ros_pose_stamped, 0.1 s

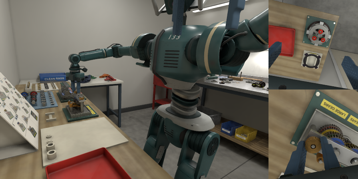R 368 -548 123, 0 0 -100, -67 74 0, 27. L 289 300 433, 0 0 -100, 0 100 0, 110. Base. Camera 564 515 379, -50 -83 -23, -86 51 3
right_pose: {position: {x: 0.3683, y: -0.5481, z: 0.1227}, orientation: {x: 0.359, y: -0.933, z: -0.001, w: 0.002}}
right_gripper: {position: 0.0267}
left_pose: {position: {x: 0.2886, y: 0.3004, z: 0.4330}, orientation: {x: 0.000, y: 1.000, z: 0.000, w: 0.000}}
left_gripper: {position: 0.1100}
base: {forward: 0.0000, left: 0.0000, turn_left: 0.000}

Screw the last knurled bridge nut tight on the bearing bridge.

right_pose: {position: {x: 0.3678, y: -0.5490, z: 0.1217}, orientation: {x: 0.196, y: -0.981, z: -0.001, w: 0.001}}
right_gripper: {position: 0.0000}
left_pose: {position: {x: 0.2888, y: 0.3002, z: 0.4331}, orientation: {x: 0.000, y: 1.000, z: 0.000, w: 0.000}}
base: {forward: 0.0000, left: 0.0001, turn_left: 0.000}
